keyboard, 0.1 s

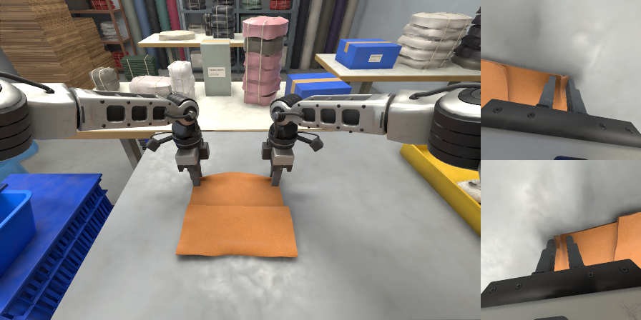R 97 420 417, -4 100 -4, 0 -4 -100, 21. L -123 420 417, 4 100 -4, 0 4 100, 20. Base. Head 0 40. Camera 1175, 0 64 76, 100 0 0

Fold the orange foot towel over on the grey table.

R> s2 x9 L> f1 s2 x8
